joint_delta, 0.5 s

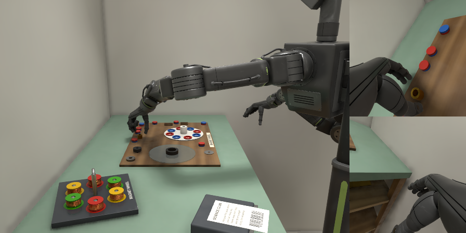R joints -10 12 -7 135 12 -71 23, 431 -146 13, 20 29 -93, 98 -5 20, 81, tips 13 -10 103, 18 89 104, 3 90 105, -11 90 102, -24 88 86. L joints 78 69 -93 90 53 -52 59, 575 429 43, 0 -1 -100, -93 -37 0, 46, tips 13 -10 105, 20 -68 106, 5 -69 105, -8 -34 56, -18 -33 50. Torso joints 714. Base. Camera -411 1044 430, 75 -61 -27, -63 -77 -1

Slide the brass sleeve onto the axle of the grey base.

L479492496488484521515487t499495500i500506500m500506500l500500500 B500500500
